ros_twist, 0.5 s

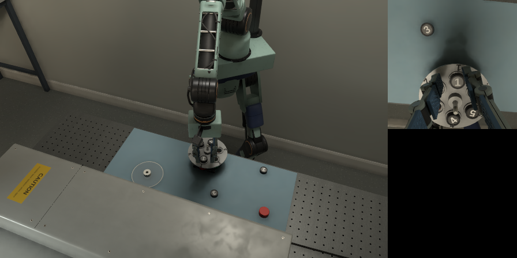R 496 -279 102, 1 0 -100, -30 -95 0, 35. Camera 1124 -484 941, -66 18 -73, 29 96 -2

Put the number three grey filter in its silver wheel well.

twist: {linear: {x: 0.147, y: 0.006, z: -0.067}, angular: {x: 0.01, y: -0.01, z: 0.65}}
gripper: {position: 0.035}
